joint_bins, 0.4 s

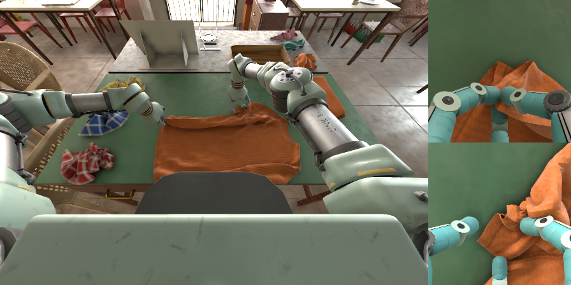R joints 84 2 -116 32 -103 84 -23, 673 -125 825, 8 -11 -99, -87 -50 -1, 51, tips 0 -34 147, 29 17 147, -29 17 147. L joints 84 50 -104 109 -145 76 24, 551 258 860, 41 0 -91, 83 -42 37, 1, tips 0 9 142, 7 -3 142, -7 -4 142. Torso joints 369. Base. Head 0 58. Camera 96 1 1389, 53 0 -85, 0 -100 0

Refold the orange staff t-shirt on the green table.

126 126 128 123 128 127 125 93 128 128 128 128 128 128 128 128 128 128 128 128 128 128 128 128 42 128 128 128 128 128 128 128 128 128 128 128 128 128 128 128
